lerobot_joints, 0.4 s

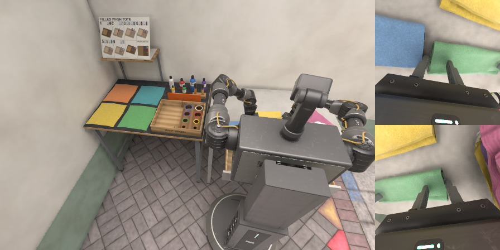R joints 77 26 -96 73 -68 3 -52, 579 -192 809, -4 22 -97, 13 -97 -22, 45. L joints 91 8 -125 86 -43 4 -3, 538 44 809, 3 -22 -97, 12 -97 22, 46. Torso joints 744. Base. Camera -435 239 1855, 64 20 -74, 23 -97 -6
{"right_j1.pos": 77.3, "right_j2.pos": 26.0, "right_j3.pos": -95.6, "right_j4.pos": 72.7, "right_j5.pos": -68.1, "right_j6.pos": 2.8, "right_j7.pos": -51.6, "right_grip.pos": 41, "left_j1.pos": 90.7, "left_j2.pos": 7.7, "left_j3.pos": -124.7, "left_j4.pos": 85.5, "left_j5.pos": -42.7, "left_j6.pos": 4.2, "left_j7.pos": -3.2, "left_grip.pos": 42, "t1.pos": 744.3, "forward.pos": 0.0, "left.pos": 0.0, "turn_left.pos": 0.0}

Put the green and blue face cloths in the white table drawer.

{"right_j1.pos": 76.2, "right_j2.pos": 25.6, "right_j3.pos": -96.1, "right_j4.pos": 71.2, "right_j5.pos": -66.9, "right_j6.pos": 2.5, "right_j7.pos": -52.6, "right_grip.pos": 41, "left_j1.pos": 89.3, "left_j2.pos": 7.3, "left_j3.pos": -125.1, "left_j4.pos": 84.0, "left_j5.pos": -42.0, "left_j6.pos": 3.8, "left_j7.pos": -4.2, "left_grip.pos": 42, "t1.pos": 744.3, "forward.pos": 0.0, "left.pos": 0.0, "turn_left.pos": 0.0}
